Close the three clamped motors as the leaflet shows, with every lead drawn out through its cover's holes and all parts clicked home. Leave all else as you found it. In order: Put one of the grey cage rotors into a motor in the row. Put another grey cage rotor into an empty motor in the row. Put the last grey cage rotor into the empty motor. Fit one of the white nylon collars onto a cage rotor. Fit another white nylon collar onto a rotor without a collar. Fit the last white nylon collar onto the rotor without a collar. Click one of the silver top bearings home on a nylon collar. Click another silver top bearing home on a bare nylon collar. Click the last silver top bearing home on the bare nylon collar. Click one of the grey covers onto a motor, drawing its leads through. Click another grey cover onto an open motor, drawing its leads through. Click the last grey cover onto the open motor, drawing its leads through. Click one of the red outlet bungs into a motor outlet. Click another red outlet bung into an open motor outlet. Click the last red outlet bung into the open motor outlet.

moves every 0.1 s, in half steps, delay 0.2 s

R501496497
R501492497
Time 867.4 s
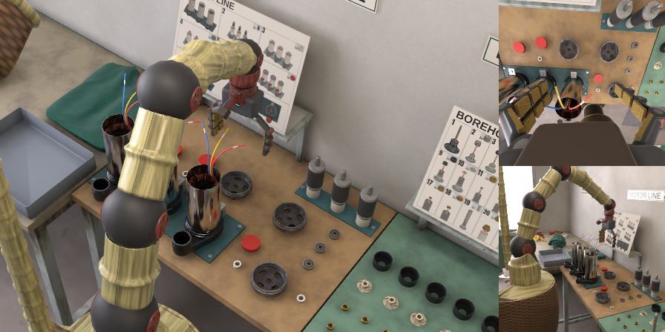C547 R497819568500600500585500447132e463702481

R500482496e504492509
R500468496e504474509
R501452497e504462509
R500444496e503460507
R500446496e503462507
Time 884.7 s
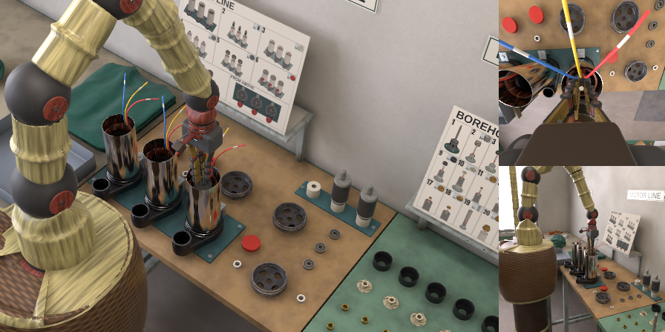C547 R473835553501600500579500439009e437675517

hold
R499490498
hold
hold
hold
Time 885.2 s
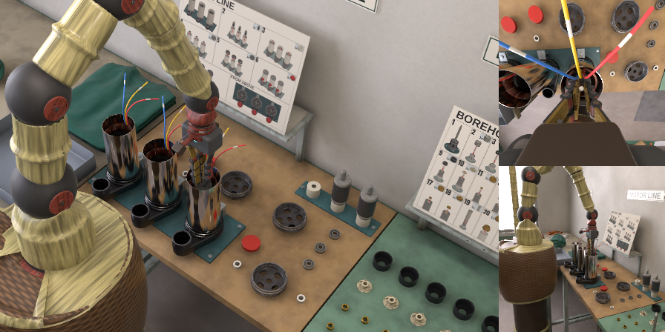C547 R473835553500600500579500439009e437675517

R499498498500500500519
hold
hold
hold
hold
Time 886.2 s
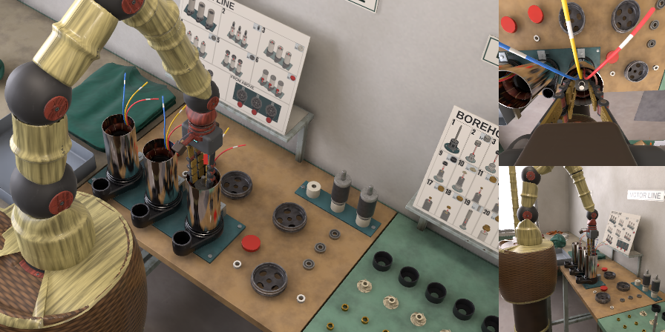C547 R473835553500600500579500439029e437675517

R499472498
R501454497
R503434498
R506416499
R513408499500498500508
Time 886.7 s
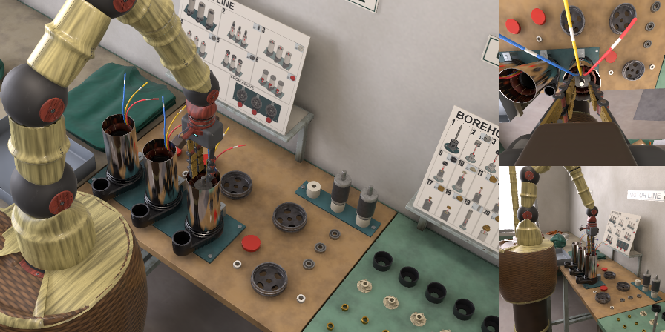C547 R474826553500600501579500439029e432670512

R524414503
R535432506
R540458505
R547478506
R559486508
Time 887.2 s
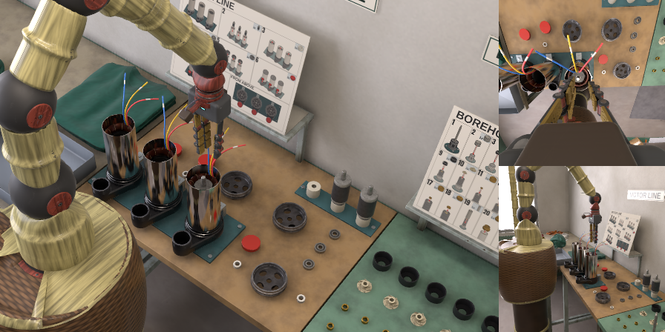C547 R481807554500600501580500440036e426664504

R573486512
R580490513
R578494514
R566500512
R559502511500498500500
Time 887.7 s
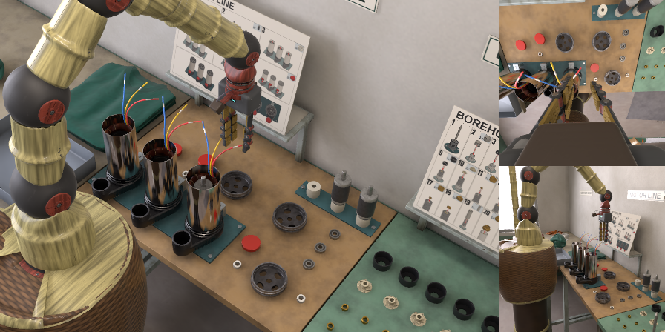C547 R499805558500600501580501440037e437668509

R561506512
R570510516
R576514517
R582518521
R588526522
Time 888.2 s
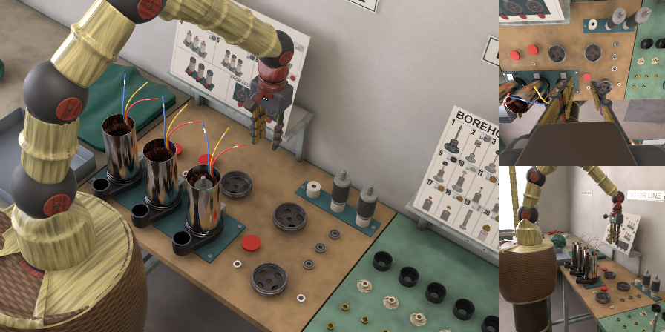C547 R517808562499600500580501441037e450675514

R593530524501498497500
R596534525
R597538526
R596542525
R593542524
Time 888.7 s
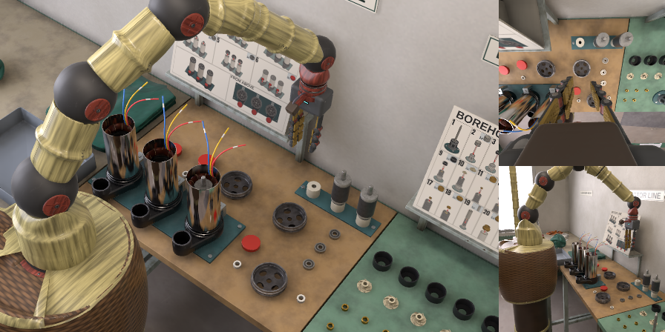C547 R542817569499600500581501441037e468691522

R587542525
R576542522
R554542516501498497500
R535544510
R520550507
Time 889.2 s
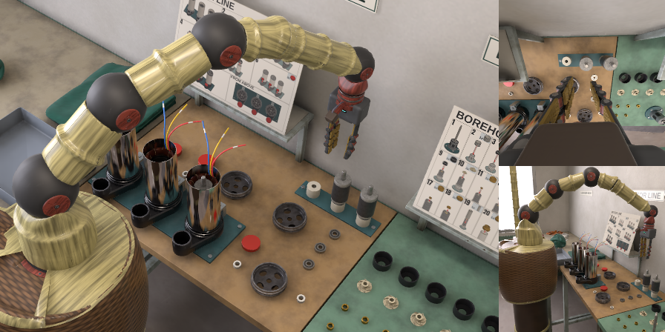C547 R564829575498600500581501442037e483712527

R512552505
R505542502
R501524502
R498506501
hold
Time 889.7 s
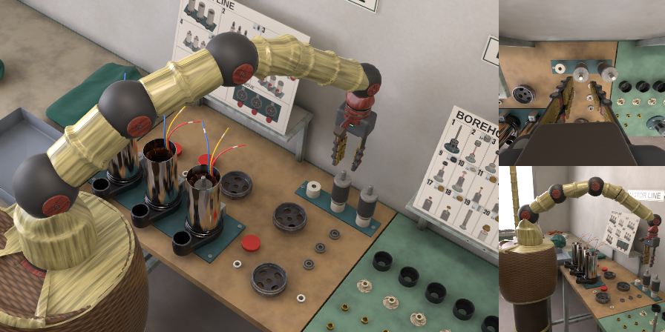C547 R568841576499600500582501442037e488722529

hold
hold
R497498499
hold
hold
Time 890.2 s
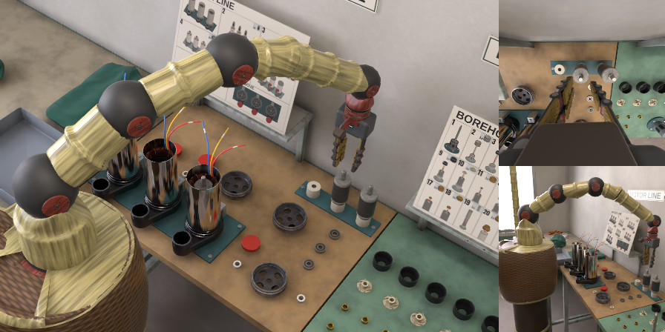C547 R569841576500600500582501442037e488723529

R496496500
hold
hold
hold
R496502500
R495510503
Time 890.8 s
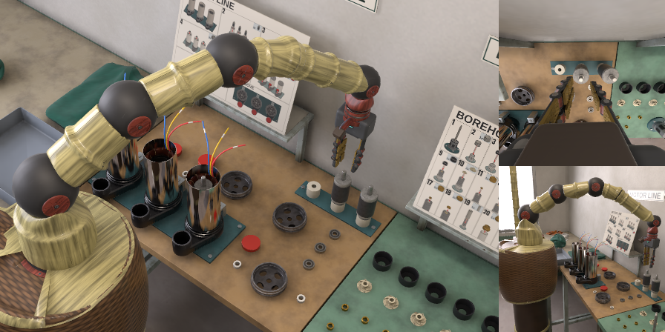C547 R568841576500600500582500442037e488723529

R496522505
R496528505
R497532502
R497528502
R497522499
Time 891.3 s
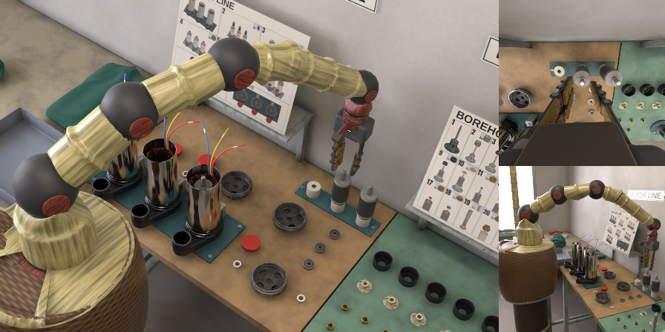C547 R568848577499600500582501442037e489727531

R497514499
R497504499
hold
hold
R496494497499500498464
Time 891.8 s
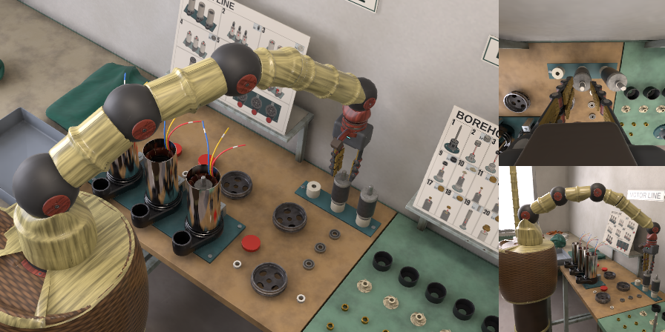C547 R568852577500600500582501442037e490730531

hold
hold
hold
hold
hold
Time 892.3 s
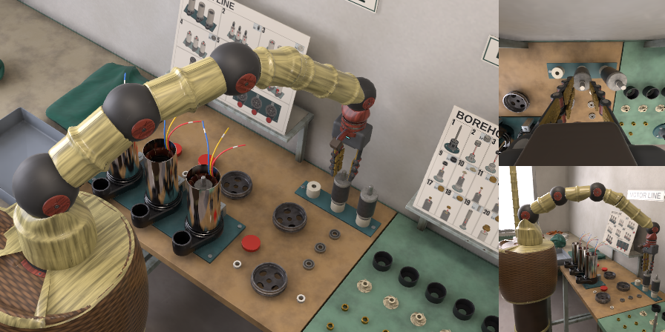C547 R568852577500600500582500442027e489730531

hold
R496496500
hold
hold
hold
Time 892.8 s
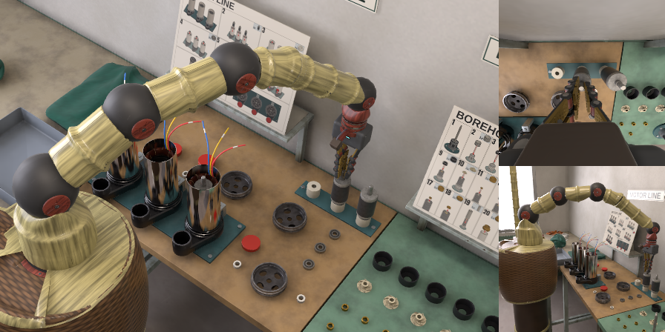C547 R568852577500600500582500442010e489730531

R497496499
hold
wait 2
R497496499502500499500
R495494498
hold
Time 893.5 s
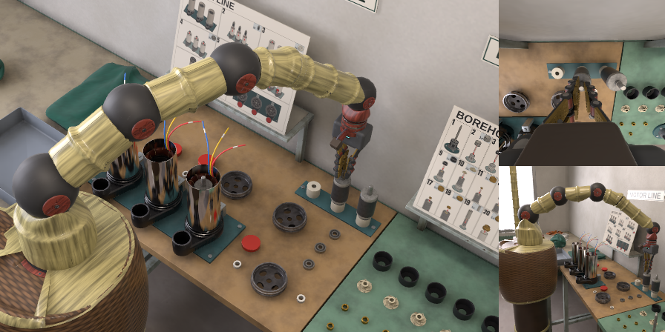C547 R568852577500600500582500442009e489730531

hold
hold
R497484499
R497470499
R497444499
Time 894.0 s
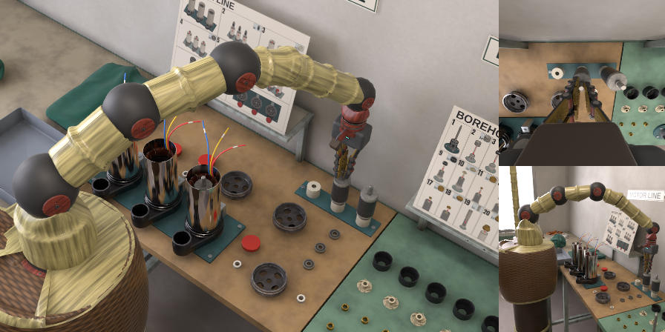C547 R568852577500600500582500442009e489729531

R496418500
R493396499
R490390499
R485388497
R473390497
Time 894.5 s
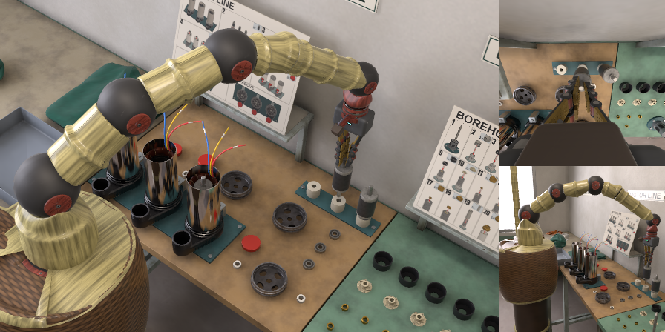C547 R567834577501600501582500442009e485717529

R457392496
R442396494
R426406491
R417414491498502501500
R411420492
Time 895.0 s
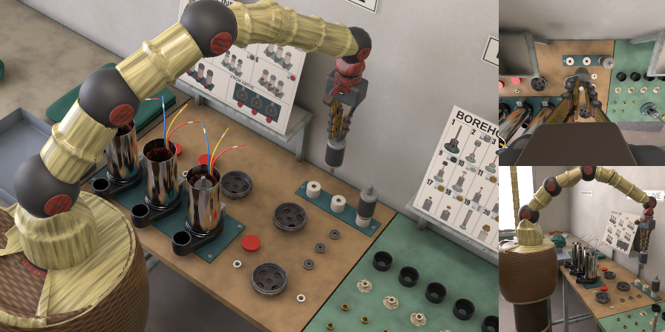C547 R555809576501600501582500442009e472696524

R410424490
R410426490501500502500
R410426490
R407426490
R406428491
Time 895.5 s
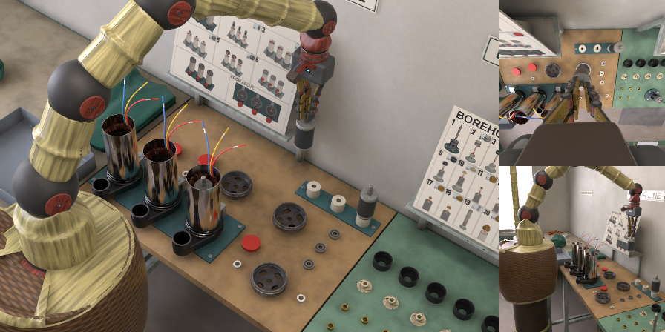C547 R532792573501600501581500441009e454678517

R404432492
R403436494498502501500
R399442494
R397448495
R393458497501500502500
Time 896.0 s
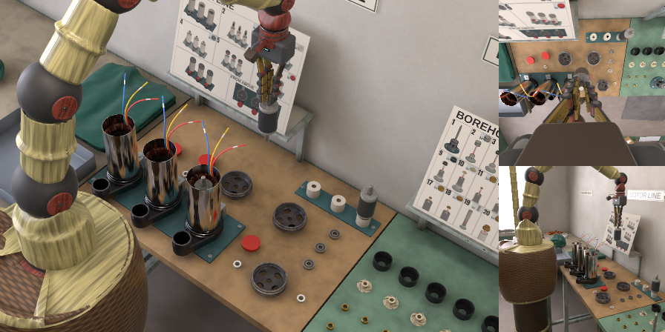C547 R505776571501600500580499441009e434665509

R393464497
R393476500
R396484503
R395494505
R394502506501502502500
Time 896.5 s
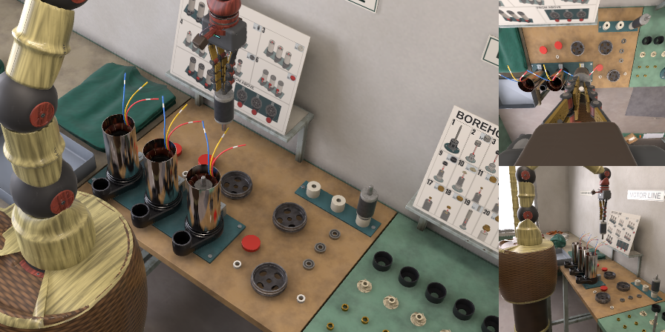C547 R477771571501600500580499441009e416658499

R392512507
R393518509
R401532511
R415544511
R439558506
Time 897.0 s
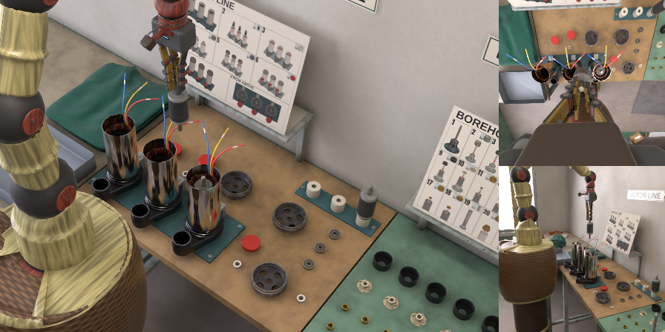C547 R452777574501600501580500440009e407657494

R464560502
R483546498
R494526497
R498506497500502500500
hold
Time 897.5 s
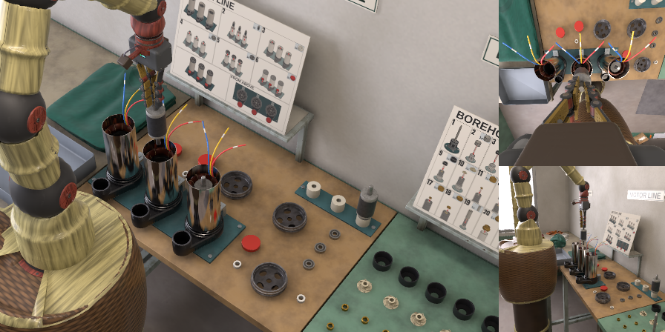C547 R443792576500600501580500440009e408659499

R499490498500500500500
hold
R501492497
hold
hold
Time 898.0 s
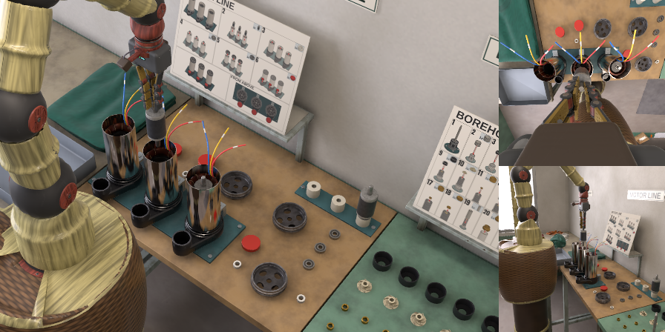C547 R443792575500600500580500439009e408659500

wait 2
R501500497
R503514496
R503530496
R503542496e519510542
R501552497
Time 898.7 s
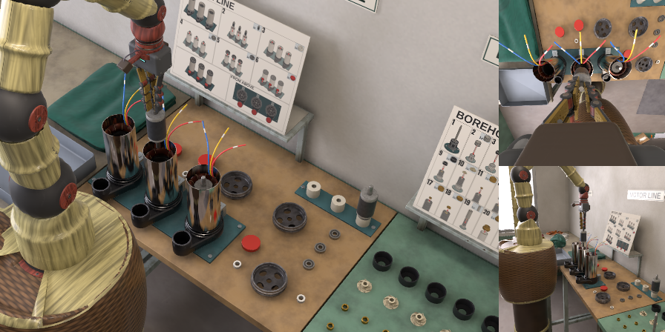C547 R443796575500600500580500439009e410661502

R500558496
R500562496
R499560494
R500554496
R500548496
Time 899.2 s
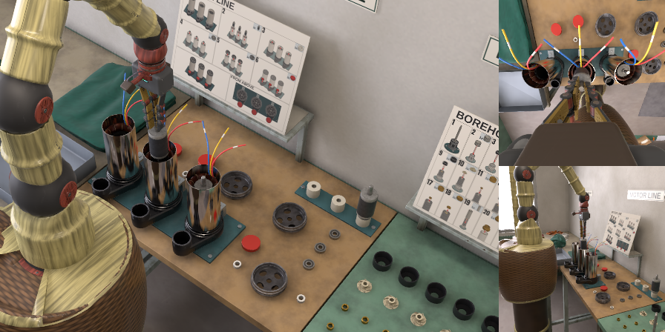C547 R443815575500600500580500439009e415665514

R500540496
R500530496
R500526496
R500524496
R500526496
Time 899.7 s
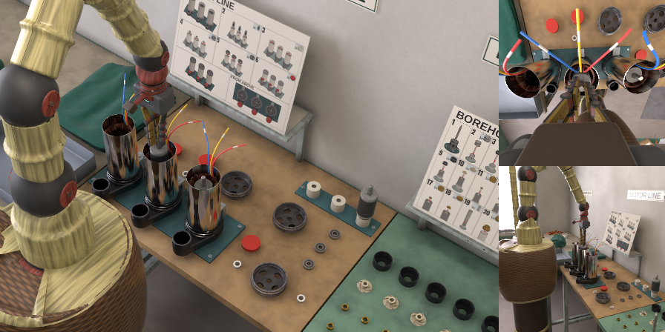C547 R443826575500600500580500439009e419671522

R500524496
R500520496
R500514496
R500504496
hold
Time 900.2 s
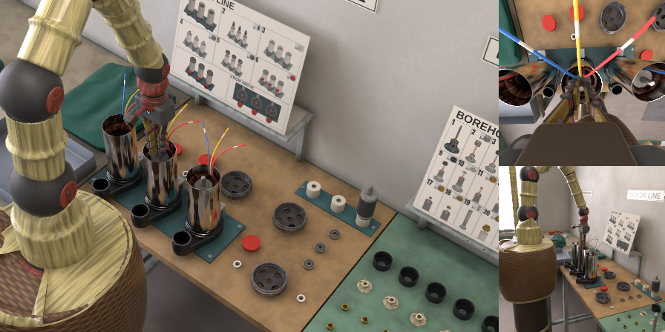C547 R443835575501600501580500439009e422675528

hold
R501490497
hold
hold
hold
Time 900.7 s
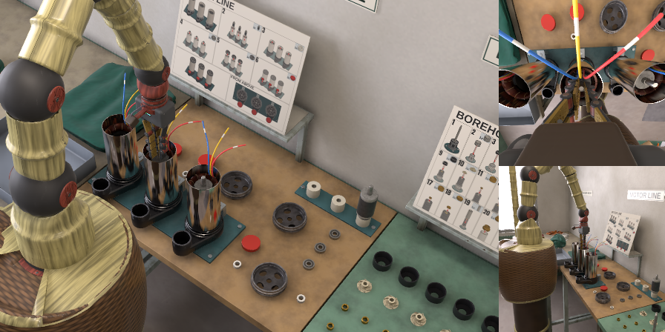C547 R444836575500600500580500439009e422676528

R501496497502500499518
hold
R500496496500500500500
hold
hold
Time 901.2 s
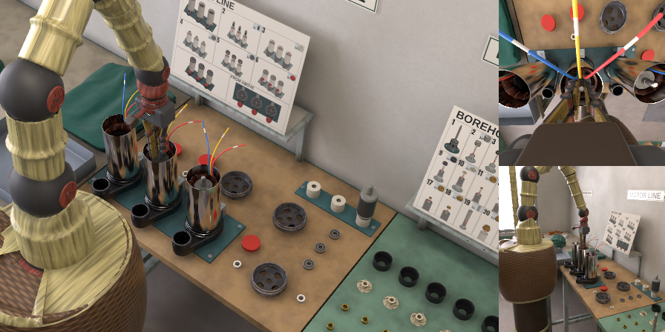C547 R444836575501600501580500439010e422676528

R501498497
hold
hold
R498494497
R498486497
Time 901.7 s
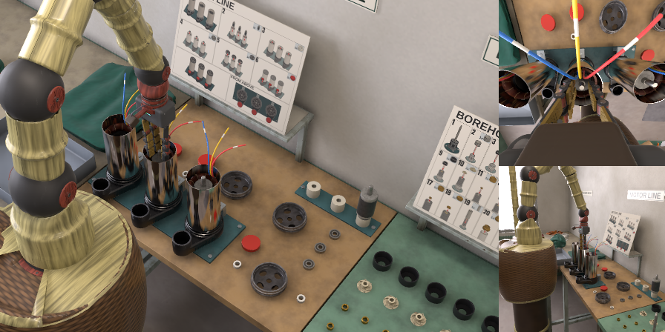C547 R444836576501600501580500439028e422676528

R500470496
R503450496
R504432495
R512416493
R524410494498500501509
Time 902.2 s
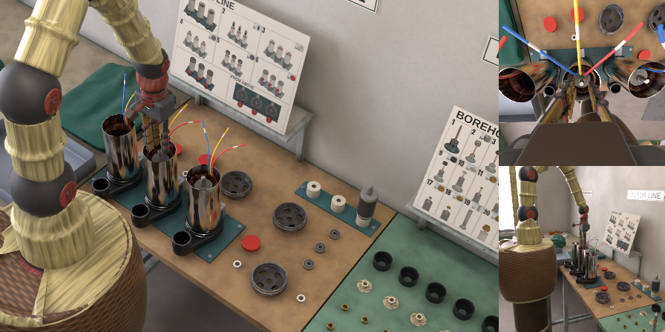C547 R444826575501600501580500439028e419671522

R540420489
R551440488
R549462489
R549476489
R561480487
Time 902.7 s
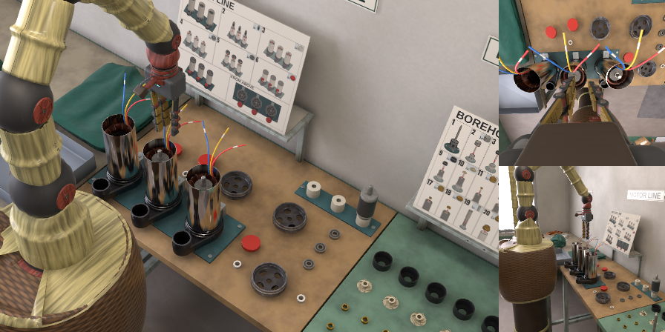C547 R454809573500600500580500440033e417664511

R579480481
R594482480
R599486481
R595490486
R589494487499498498500
